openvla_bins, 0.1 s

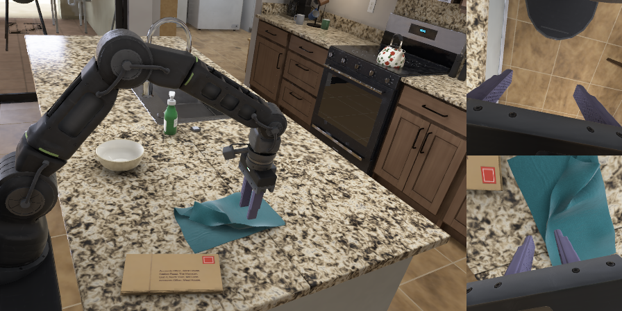R 39 138 1006, -16 82 55, -37 -56 74, 37. L -675 -66 929, -13 86 49, -88 13 -46, 110. Camera 697, 13 -86 -49

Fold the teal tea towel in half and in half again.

121 126 130 124 138 134 146 128 128 128 128 128 128 255
